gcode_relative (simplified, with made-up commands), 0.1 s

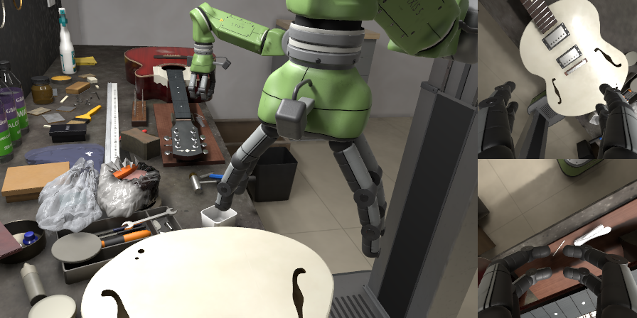R 489 -472 72, 0 0 -100, 45 89 0, 16, tips 18 -17 131, 18 16 131, -18 16 131, -18 -16 131. L 537 484 268, 0 0 -100, 79 -61 0, 126, tips 18 74 147, 18 -74 147, -18 -74 147, -18 74 147. Camera 684 794 486, -23 -87 -44, -97 22 6

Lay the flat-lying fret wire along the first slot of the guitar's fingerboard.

T1 G91 G1 X-1.6 Y1.5 Z-13.4 A0.0 B0.0 C0.0 S16.3
